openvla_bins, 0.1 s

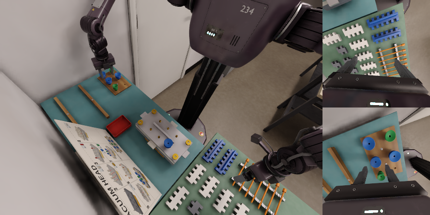R -323 -198 877, -9 56 83, 84 -40 36, 52. L 330 244 547, -10 55 83, 92 -28 29, 110. Base. Camera 740, 9 -55 -83

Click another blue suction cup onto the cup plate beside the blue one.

127 130 131 128 128 128 120 128 128 128 128 128 128 255 128 128 128
